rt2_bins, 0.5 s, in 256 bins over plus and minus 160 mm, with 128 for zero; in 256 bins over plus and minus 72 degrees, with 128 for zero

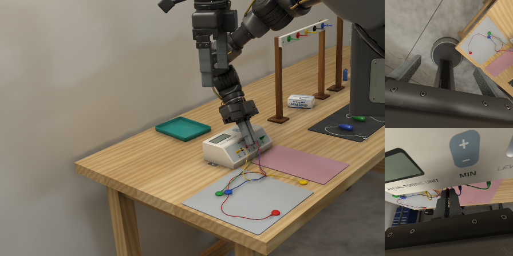R 418 -431 58, -42 40 -81, -54 -83 -13, 5. L 382 62 427, 0 0 -100, 0 -100 0, 110. Camera 127 1011 713, 29 -88 -38, -96 -28 -8

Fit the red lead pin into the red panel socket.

0 131 126 125 128 128 128 255 128 128 128 128 128 128 0
